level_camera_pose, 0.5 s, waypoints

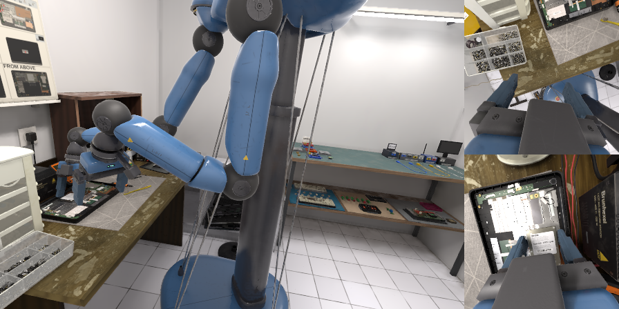R -571 464 796, -4 94 -34, -99 0 12, 65. L -315 305 553, -29 93 21, 60 0 80, 94. Base. Camera 491, 3 29 96, 100 -10 0
R357616449496594466401500512065 L421576388471593521560500580094 B500500500

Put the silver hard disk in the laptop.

R357612449496594466401500512025
